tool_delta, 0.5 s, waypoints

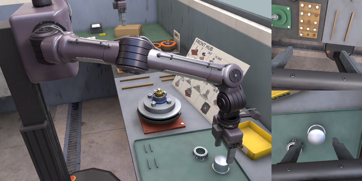R 260 618 612, 1 100 1, 18 0 -98, 72. L -106 361 1455, 0 100 0, 21 0 -98, 110. Base. Camera 705, -4 50 86, 100 7 0

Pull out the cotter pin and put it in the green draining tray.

R488469395500499500460 L500500500 B500500500
